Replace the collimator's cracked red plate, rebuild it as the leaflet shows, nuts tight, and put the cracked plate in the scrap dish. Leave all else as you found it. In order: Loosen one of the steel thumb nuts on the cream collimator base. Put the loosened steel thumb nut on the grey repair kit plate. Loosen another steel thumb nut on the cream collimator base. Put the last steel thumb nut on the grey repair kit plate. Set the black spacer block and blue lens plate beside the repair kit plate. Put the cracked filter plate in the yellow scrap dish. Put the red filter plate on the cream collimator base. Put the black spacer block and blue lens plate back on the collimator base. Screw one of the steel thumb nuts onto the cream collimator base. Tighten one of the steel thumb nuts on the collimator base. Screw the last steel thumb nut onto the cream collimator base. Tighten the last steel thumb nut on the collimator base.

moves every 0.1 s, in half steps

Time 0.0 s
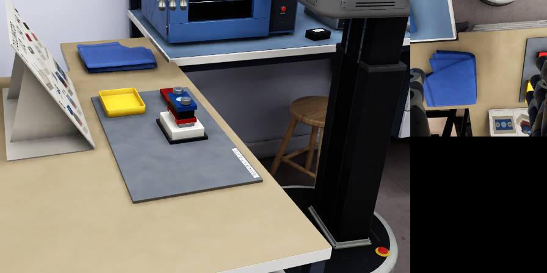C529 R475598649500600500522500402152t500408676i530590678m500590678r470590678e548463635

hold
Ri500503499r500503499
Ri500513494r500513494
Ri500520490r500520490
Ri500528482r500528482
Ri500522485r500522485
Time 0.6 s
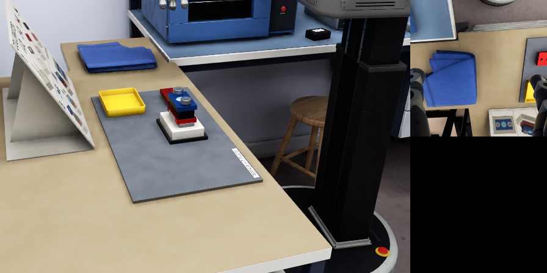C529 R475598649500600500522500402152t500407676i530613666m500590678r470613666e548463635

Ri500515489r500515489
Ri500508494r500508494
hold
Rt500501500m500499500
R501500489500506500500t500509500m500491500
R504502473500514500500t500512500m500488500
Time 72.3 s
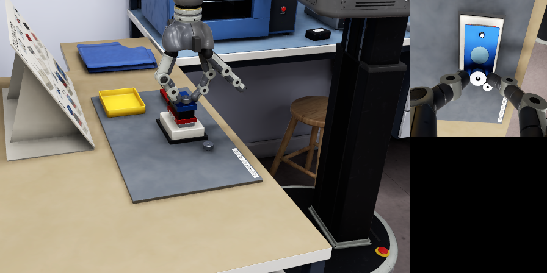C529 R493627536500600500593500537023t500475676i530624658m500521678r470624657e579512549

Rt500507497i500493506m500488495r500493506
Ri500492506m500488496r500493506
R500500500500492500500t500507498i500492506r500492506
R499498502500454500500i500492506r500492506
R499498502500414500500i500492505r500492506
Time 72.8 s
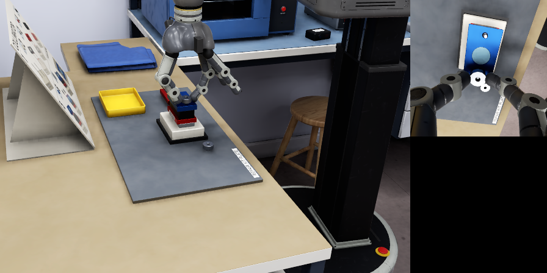C529 R493627536500600500586500551020t500476675i530614665m500520678r470614666e578510550

R499498502500394500500i500492505r500492505
R500498500500392500500i500492505r500492505
R500498500500392500500i500492505
R500498500498392499500i500492505r500494504
R500498500498392499500i500492504r500495503
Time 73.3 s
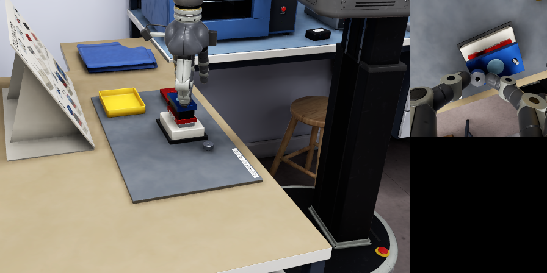C529 R493627536500600500500500600020t500476675i530602673m500519678r470604672e569498558

R500498500500392500500e468474529
R500498500500394500500i500496502r500499500
R500498500500394500500
R500498500500392500500i500498501r500499500
R500498500500392500500r500497501
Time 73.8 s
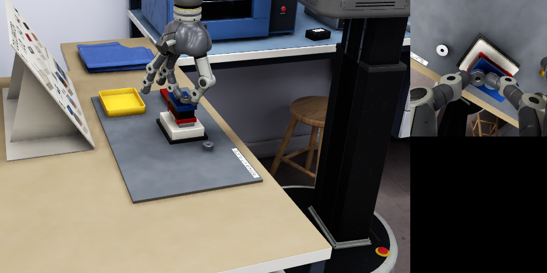C529 R493627536500600500414500550019t500476675i530596676m500519678r470600674e559491567

R500498500500394500500
R500498500501394498500r500496501
R500498500501392498500
R502498501500392500500e471490528
R501498503500394500500
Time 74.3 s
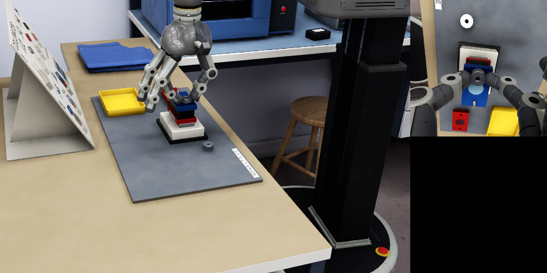C529 R493627535500600500413500451019t500476675i530595676m500519678r470595676e550488576

R502498501500394500500
R500498500501392498500
R499498502501392498500
R501500503498394499500
R501498503498394499500e473498527
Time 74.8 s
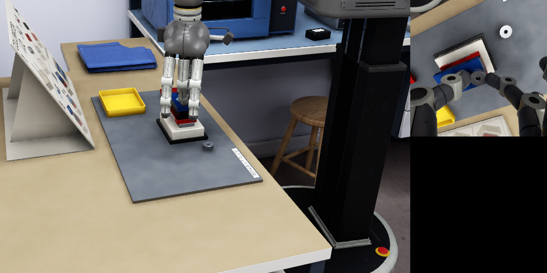C529 R493627535500600500499500400019t500477675i530595676m500519678r470595676e541486584

R502498501500392500500
R500500500500392500500
R499500502500394500500
R499500502500394500500
R502500501500392500500
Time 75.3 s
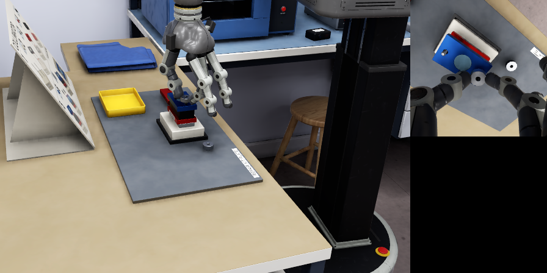C529 R493626535500600500586500449019t500477675i530595676m500519678r470595676e533487592

R500500500500400500500
R499498502500440500500
R500496500500482500500
R500496500
R500496500
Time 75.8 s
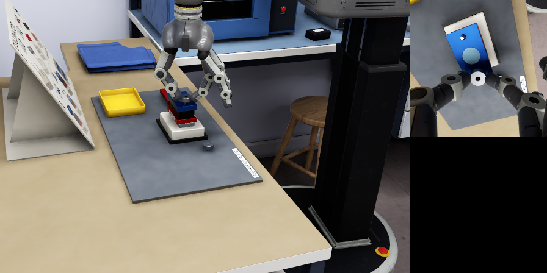C529 R493626535500600500600500494019t500477675i530595676m500519678r470595676e530488596

R499496502500500500500
hold
hold
hold
R500486500
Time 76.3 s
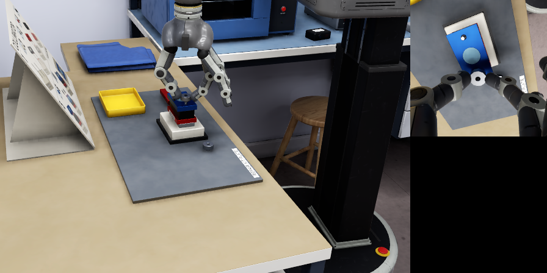C529 R493626536500600500600500495019t500477675i530595676m500519678r470595676e530488596

R503474495
R515470478
R529474459
R544484437
R555496425
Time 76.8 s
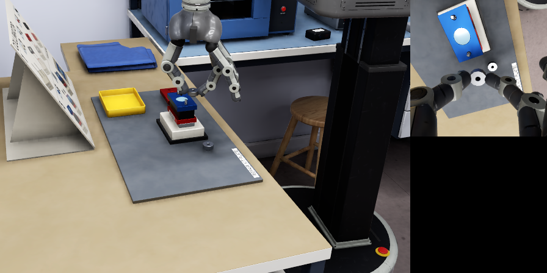C529 R499619527500600500600500494019t500477675i530595676m500519678r470595676e534486593

R554514422e523522444
R551534429
R535564452
R515586478
R504590493
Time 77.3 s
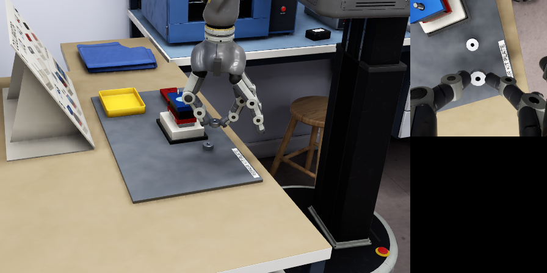C529 R510632511500600501600500494019t500477675i530595676m500519678r470595676e536496579

R500580500
R499560502
R501542503
R499526502
R499516502
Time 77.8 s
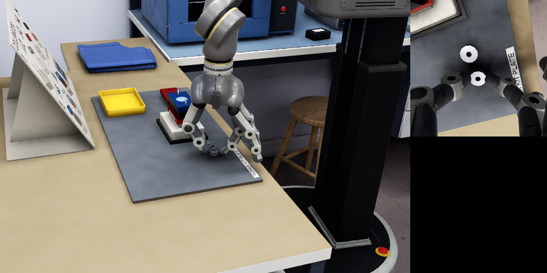C529 R510648511500600501600500494019t500477675i530595676m500519678r470595676e533506574

R500508500
hold
hold
Rt500505498m500492497r500499501
Rt500502499m500497499r500500501
Rt500499500m500501500r500500499
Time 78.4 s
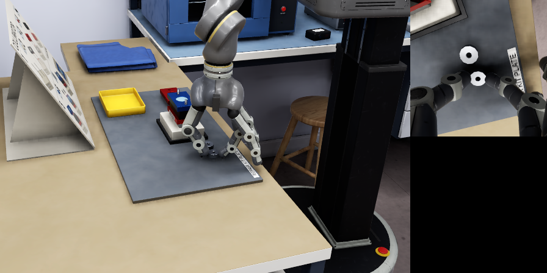C529 R510649511500600500600500495020t500476675i530595676m500520678r470595676e533507574

Rt500498500m500502500r500500499
Rt500497500m500503500
Rt500495500m500504500r500501500
Rt500493500i500515492m500507500r500515493
Rt500496500i500517491r500517491
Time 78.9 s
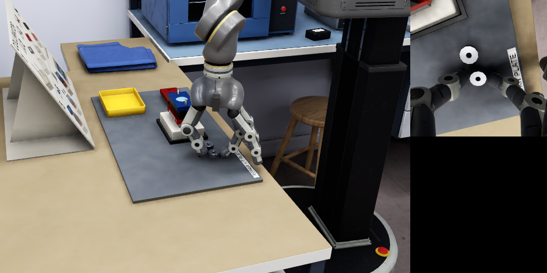C529 R510649511500600500600500494030t500472675i530597675m500525678r470598674e533507574

Ri500517490r500521488
Ri500515489r500517488
Ri500513490r500512491
Ri500511491r500506495
Rr500505496
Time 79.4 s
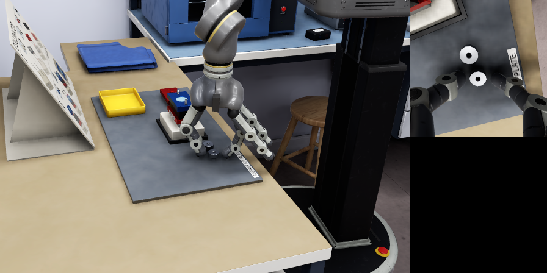C529 R510649511500600500600500495036t500469675i530621660m500529678r470620661e533507574

Rr500505496
Rr500502498
R500498500
R500488500
R500474500500502500500
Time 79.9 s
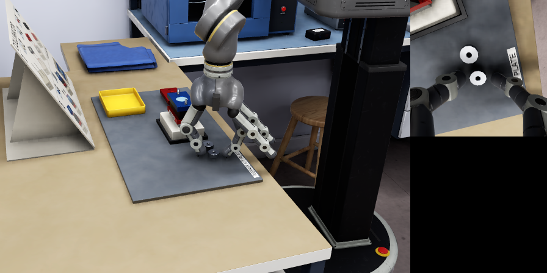C529 R510648511500600500600500494036t500469675i530624657m500529678r470624657e533506574

R500462500500510500500
R500450500500522500500t500495501m500504500
R500434500500534500500t500487501m500513500
R498418504500544500500t500479500m500521500
R492414516501554498500t500474500m500526500
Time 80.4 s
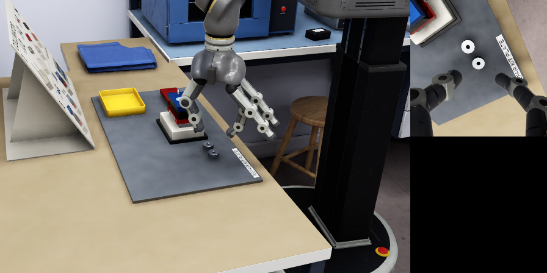C529 R510632511500600500595500470055t500460676i530624657m500539678r470624657e538495578

R480422532501560498500t500477500m500522500
R465446554500560500500
R455474574501558498500e509468531
R449492582501554498500e499478529
R447500581502548501500
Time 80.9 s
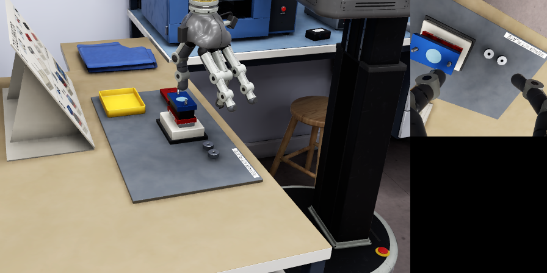C529 R500619527500600499564499423099t500438676i530624657m500560678r470624657e541484588

R452502574502540501500
R462504564500534500500
R473508545501530498500
R483512525501526498500
R493508510502516501500
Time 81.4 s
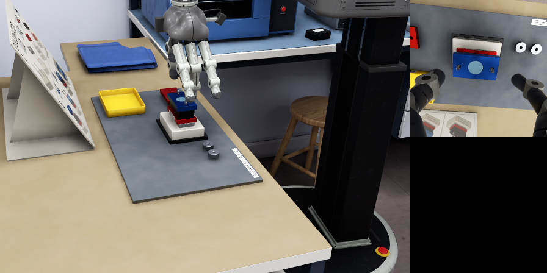C529 R491621542501600500536499407100t500438676i530624657m500560678r470624657e539482592

hold
hold
R499500502
hold
hold
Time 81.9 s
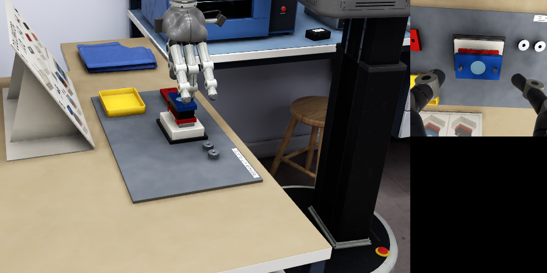C529 R490622542500600500533500406100t500437676i530624657m500560678r470624657e539482592

R502514501
R500528500
R500536500
R500536500
R500534500
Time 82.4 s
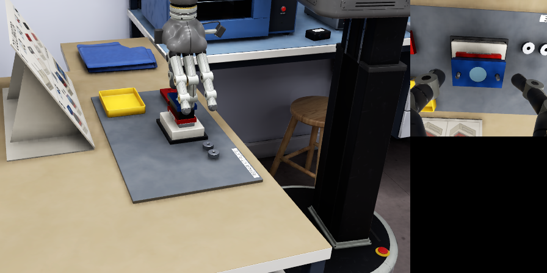C529 R490629543500600501534500406100t500437676i530624657m500560678r470624657e536486590

R500528500
R500524500
R500516500
R500508500
hold
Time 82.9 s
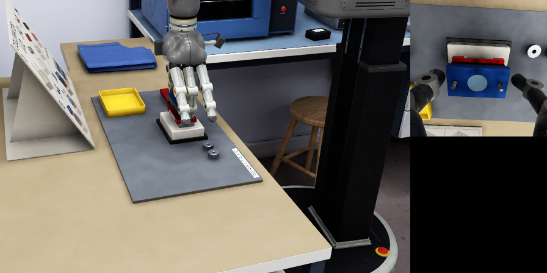C529 R490635542500600500534500406100t500437676i530624657m500560678r470624657e534490588

hold
Rt500505500m500497500
Rt500513500m500489500
hold
Rm500489500
Rt500494500m500500499
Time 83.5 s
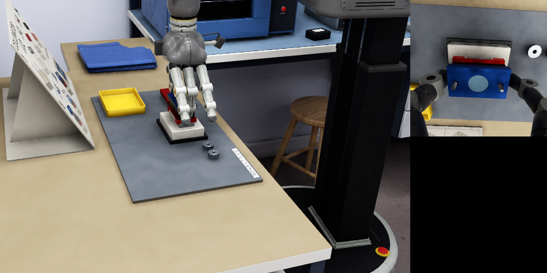C529 R490635543500600500534500406081t500447676i530624657m500551678r470624657e534489588

Rt500498499i500497502m500494499r500497502
Rt500505499i500493506m500486498r500493506
Rt500514499i500492506m500477497r500493506
Rt500514499i500492506r500492506
Rt500516499i500492506m500478497r500492506
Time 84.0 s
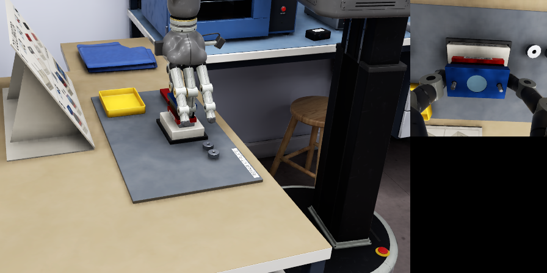C529 R490635542500600500534500406078t500445676i530616663m500547678r470617663e534490588

Ri500492505r500492506
Ri500492505m500478497r500492505
Ri500492505r500492505
Ri500492504r500492505
Ri500493504m500477496r500492505
